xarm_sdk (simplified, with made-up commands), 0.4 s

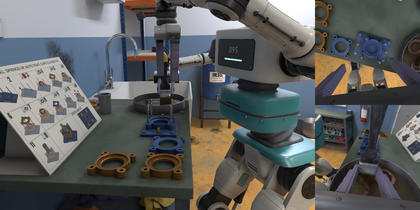R 283 -323 73, 34 84 -43, 92 -38 -1, 50. L 368 -61 204, 0 0 -100, 0 -100 0, 128. Base. Camera 648 726 331, -28 -92 -27, -95 30 -2
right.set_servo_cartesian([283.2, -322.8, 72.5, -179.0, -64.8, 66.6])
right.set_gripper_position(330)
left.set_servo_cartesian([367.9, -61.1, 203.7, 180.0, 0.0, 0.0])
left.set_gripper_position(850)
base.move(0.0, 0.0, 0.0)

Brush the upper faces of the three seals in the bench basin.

right.set_servo_cartesian([234.3, -302.3, 71.3, -178.1, -64.6, 64.7])
right.set_gripper_position(264)
left.set_servo_cartesian([367.8, -61.0, 203.7, 180.0, 0.0, 0.0])
